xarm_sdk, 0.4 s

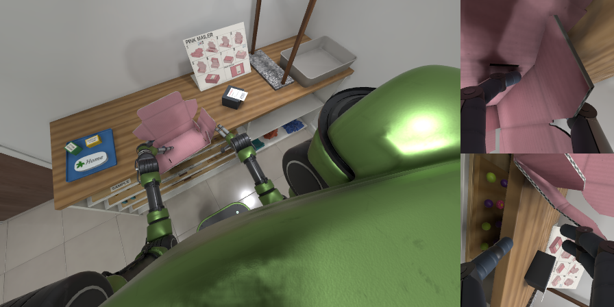R 535 -223 852, 91 15 -38, 32 32 89, 62, tips 0 -40 145, 12 37 146, -12 40 146. L 652 114 835, 61 -42 -68, 76 56 33, 42, tips 0 9 148, 12 -29 147, -12 -72 149. Base. Camera 83 -31 1594, 38 -21 -90, -48 -87 0
right.set_servo_cartesian([535.0, -223.0, 852.2, 113.3, 14.2, 105.3])
right.set_gripper_position(415)
right.move_thumb(0.0, -40.4, 145.2)
right.move_index(11.5, 37.1, 146.5)
right.move_middle(-11.5, 39.7, 146.5)
left.set_servo_cartesian([652.0, 114.0, 834.7, 154.0, 41.2, 108.8])
left.set_gripper_position(284)
left.move_thumb(0.0, 8.9, 147.6)
left.move_index(11.5, -28.7, 147.2)
left.move_middle(-11.5, -72.0, 148.6)
base.move(0.0, 0.0, 0.0)

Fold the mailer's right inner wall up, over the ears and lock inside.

right.set_servo_cartesian([520.4, -174.0, 854.8, 123.0, -10.9, 100.1])
right.set_gripper_position(434)
right.move_thumb(0.0, -40.6, 145.2)
right.move_index(11.5, 42.1, 146.5)
right.move_middle(-11.5, 40.1, 146.5)
left.set_servo_cartesian([651.5, 116.5, 825.6, 152.8, 40.1, 108.1])
left.set_gripper_position(271)
left.move_thumb(0.0, 4.7, 146.0)
left.move_index(11.5, -37.1, 149.3)
left.move_middle(-11.5, -67.9, 150.1)
base.move(-0.1, 0.0, 0.0)
